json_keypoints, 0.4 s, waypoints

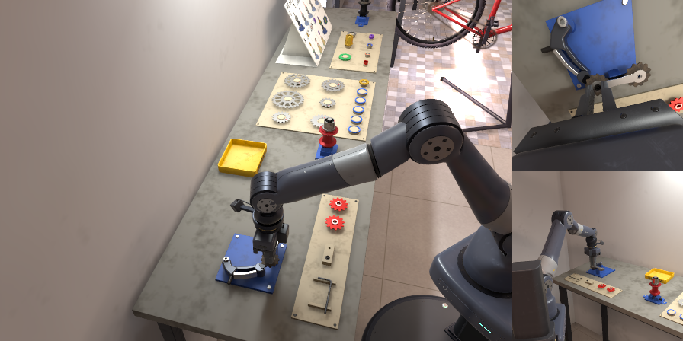R 532 -290 75, -1 -1 -100, -71 -71 2, 16. Base. Camera 838 255 929, -34 -66 -67, -87 49 -4
{"arm": {"points": [533.7, -289.2, 194.9, 544.7, -277.2, 74.7, 519.2, -302.9, 75.2]}, "base": [0.0, 0.0, 0.000]}

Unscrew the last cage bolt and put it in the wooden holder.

{"arm": {"points": [533.5, -290.7, 195.7, 550.2, -290.5, 75.5, 514.0, -291.4, 75.9]}, "base": [-0.1, -0.2, 0.000]}
